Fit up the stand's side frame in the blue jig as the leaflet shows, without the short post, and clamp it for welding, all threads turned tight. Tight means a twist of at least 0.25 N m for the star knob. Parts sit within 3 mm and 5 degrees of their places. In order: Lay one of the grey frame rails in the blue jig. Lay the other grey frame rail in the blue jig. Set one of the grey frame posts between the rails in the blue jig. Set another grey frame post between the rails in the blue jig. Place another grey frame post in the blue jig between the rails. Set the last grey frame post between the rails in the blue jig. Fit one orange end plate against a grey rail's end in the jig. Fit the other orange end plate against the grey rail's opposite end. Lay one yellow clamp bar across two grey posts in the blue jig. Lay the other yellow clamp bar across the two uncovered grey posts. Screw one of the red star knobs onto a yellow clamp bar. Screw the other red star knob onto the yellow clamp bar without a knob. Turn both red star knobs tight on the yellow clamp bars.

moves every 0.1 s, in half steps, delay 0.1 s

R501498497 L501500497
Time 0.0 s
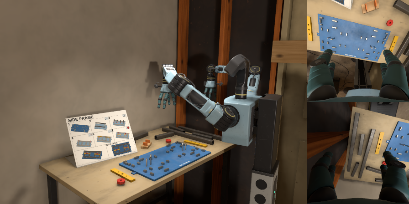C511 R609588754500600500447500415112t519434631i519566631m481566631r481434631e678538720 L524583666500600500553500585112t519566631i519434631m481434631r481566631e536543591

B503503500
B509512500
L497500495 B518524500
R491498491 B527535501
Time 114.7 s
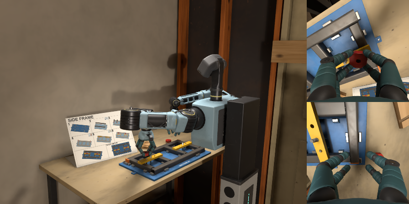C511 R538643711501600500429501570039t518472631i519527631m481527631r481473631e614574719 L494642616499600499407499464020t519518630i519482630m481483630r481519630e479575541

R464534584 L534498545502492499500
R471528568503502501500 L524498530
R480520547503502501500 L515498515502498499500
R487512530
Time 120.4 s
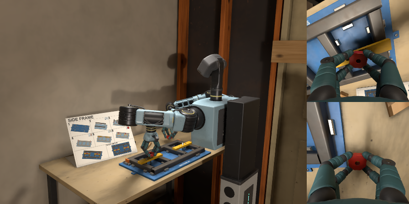C511 R533653723499600500427499568020t519481629i519518630m481517630r481481630e608580718 L500648625500600499409500459020t519519630i519483630m481483630r481519630e475574555

R543452396499462498500 Li503534481m503533481r503465480
R545462391499456498500 Li503534480m503533481r503465479
R547468390499452498500 Li503534480m503533481r503465479
R549478393499450498500 Li503534480m503533481r503465479
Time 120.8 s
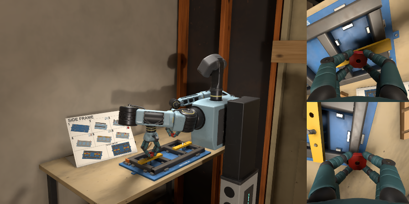C511 R539645708499600500416499554020t519481629i519518630m481517630r481481630e615575719 L500648625500600500409500459020t519519630i519483630m481483630r481519630e475574555

R549486398497450499500 Li503534480m503533481r503465479
R545494411497456499500e504492498 Li503534480m503533481r503465479
R539500426497464499500 L504502498500500500500i503534480m503533481r503465479
R527502446499474498500 Li503534480m503533481r503465479
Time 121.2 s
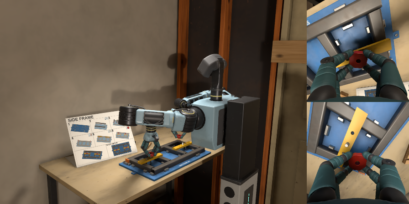C511 R548641688499600500403499523020t519481629i519518630m481517630r481481630e617574719 L500648625500600500409500459020t519519630i519483630m481483630r481519630e475574555

R519502464499484498500 Li503534480m503533481r503465479
R512500480499492498500 Li503534480m503533481r503465479
R506500490498496501500 Li503534480m503533481r503465479
Li503534480m503533481r503465479
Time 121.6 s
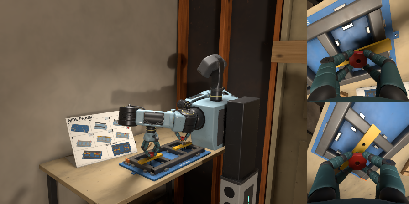C511 R551642681499600500401499512020t519481629i519518630m481517630r481481630e617573719 L500648625500600500409500459020t519519630i519483630m481483630r481519630e475575555

Li503534480m503533481r503465479
Li503534480m503533481r503465479
Li503534480m503533481r503465479
Li503534480m503533481r503465479
Li503534480m503533481r503465479
Li503534480m503533481r503465479
Li503534480m503533481r503465479
Li503534480m503533481r503465479
R502502499 Li503534480m503533481r503465479
R502508499499500498500 Li503534480m503533481r503465479
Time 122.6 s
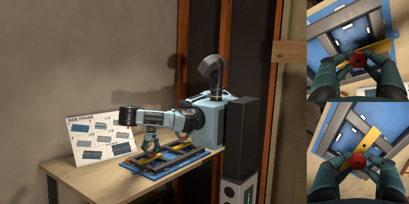C511 R552642680499600499401499510020t519481629i519518630m481517630r481481630e617573719 L500648625500600500409500459020t519519630i519483630m481483630r481519630e475575555

R504512498 Li503534480m503533481r503465479
R502512499 Li503534480m503533481r503465479
R503512501i501467481m501467481r501534481 Li503534480m503533481r503465479
R503514501 Li503534480m503533481r503465479
